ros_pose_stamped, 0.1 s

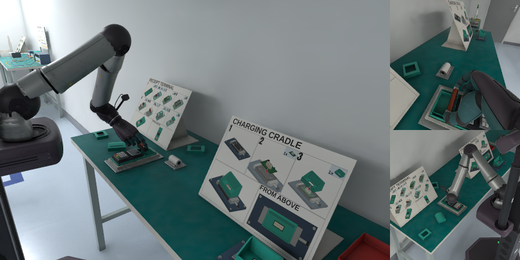R 471 105 74, 52 6 -85, 12 -99 1, 41, tips 15 8 124, 15 84 125, 6 45 63, -10 42 56, -22 41 51. Base. Camera 93 -976 583, 48 80 -37, 86 -51 0
pose: {position: {x: 0.4706, y: 0.1052, z: 0.0742}, orientation: {x: -0.960, y: -0.057, z: -0.274, w: 0.013}}
gripper: {position: 0.0411}
thumb: {thumb_x: 0.0147, thumb_y: 0.0082, thumb_z: 0.1245}
index: {index_x: 0.0148, index_y: 0.0838, index_z: 0.1253}
middle: {middle_x: 0.0064, middle_y: 0.0447, middle_z: 0.0628}
ring: {ring_x: -0.0101, ring_y: 0.0422, ring_z: 0.0562}
little: {little_x: -0.0218, little_y: 0.0414, little_z: 0.0513}
base: {forward: 0.0000, left: 0.0000, turn_left: 0.000}

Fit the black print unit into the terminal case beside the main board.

pose: {position: {x: 0.4700, y: 0.1046, z: 0.0676}, orientation: {x: -0.960, y: -0.057, z: -0.274, w: 0.013}}
gripper: {position: 0.0261}
thumb: {thumb_x: 0.0160, thumb_y: 0.0231, thumb_z: 0.1236}
index: {index_x: 0.0168, index_y: 0.0685, index_z: 0.1242}
middle: {middle_x: 0.0064, middle_y: 0.0447, middle_z: 0.0627}
ring: {ring_x: -0.0106, ring_y: 0.0417, ring_z: 0.0566}
little: {little_x: -0.0211, little_y: 0.0405, little_z: 0.0521}
base: {forward: 0.0000, left: -0.0001, turn_left: 0.000}
